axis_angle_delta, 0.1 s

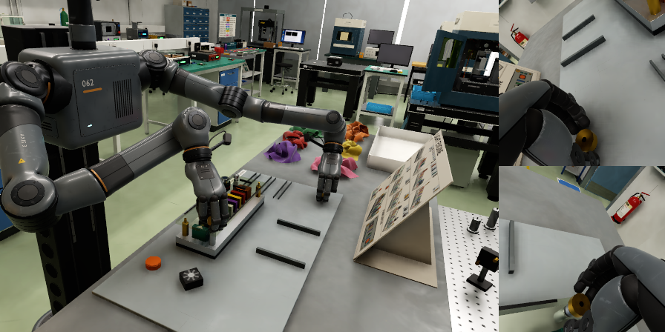R 539 -106 108, -1 3 -100, 79 -61 -3, 35, tips 17 21 124, 26 72 125, 6 72 125, -13 40 66. L 690 324 27, 0 0 -100, -29 96 0, 33, tips 17 -23 124, 26 -72 125, 6 -73 125, -13 -40 66. Base. Camera 888 -692 545, -38 83 -40, 89 44 7

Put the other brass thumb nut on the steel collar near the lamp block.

right position: 0.0 0.0 0.0; rotation: 0.42 -0.59 0.69 0.1; gripper: 3.6; thumb: -0.1 0.0 0.0; index: 0.0 0.0 0.0; middle: 0.0 0.0 0.0; ring: 0.0 0.0 0.0
left position: 0.0 0.0 -0.2; rotation: 0.72 -0.49 0.50 0.1; gripper: 2.3; thumb: 0.0 -1.0 -0.2; index: 0.0 0.5 -0.1; middle: 0.0 0.6 -0.1; ring: 0.0 0.0 -0.2
base: 0.0 0.0 0.0
